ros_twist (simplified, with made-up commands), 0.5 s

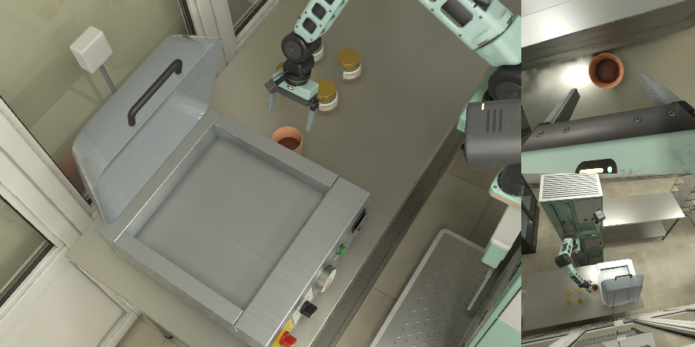R 714 40 138, 0 34 -94, 100 0 0, 110. Camera 124 740 1469, 36 -34 -87, -81 -57 -12

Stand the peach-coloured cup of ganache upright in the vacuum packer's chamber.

twist: {linear: {x: -0.005, y: 0.028, z: -0.059}, angular: {x: 0.00, y: 0.00, z: 0.00}}
gripper: {position: 0.107}
